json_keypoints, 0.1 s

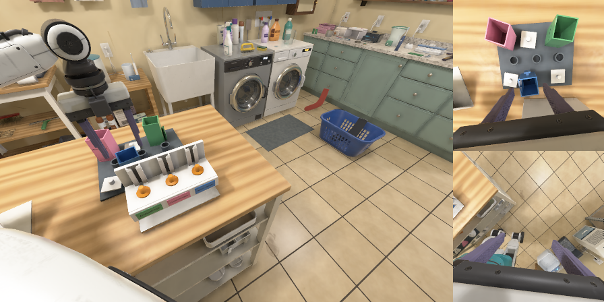R 359 -256 323, 0 0 -100, 0 -100 0, 128. L 374 446 138, -1 0 -100, 85 -53 -1, 78. Head 23 43. Camera 146 32 468, 67 28 -68, 39 -92 0
{"right": {"points": [358.6, -255.8, 443.4, 358.8, -181.7, 323.4, 358.7, -329.7, 323.4]}, "left": {"points": [374.7, 446.4, 258.1, 415.0, 420.6, 137.7, 332.0, 472.1, 138.5]}, "head": [0.398, 0.752]}

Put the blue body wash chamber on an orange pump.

{"left": {"points": [373.0, 446.0, 255.7, 414.9, 420.7, 135.8, 331.6, 471.7, 135.7]}, "head": [0.399, 0.752]}
